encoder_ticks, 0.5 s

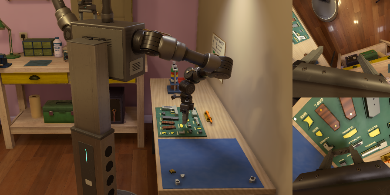R joints 61 52 -101 117 -67 -31 -132, 343 -323 62, 0 0 -100, 97 23 0, 51. L joints -4 139 22 117 -74 49 135, 366 429 578, 0 0 -100, 0 100 0, 110. Torso joints 867. Base. Camera -1204 -1049 863, 78 51 -36, 54 -84 0
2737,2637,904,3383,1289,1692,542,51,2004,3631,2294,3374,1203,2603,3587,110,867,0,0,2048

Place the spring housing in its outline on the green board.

2724,2531,892,3265,1317,1701,299,43,2005,3631,2295,3376,1203,2604,3589,110,867,0,0,2048
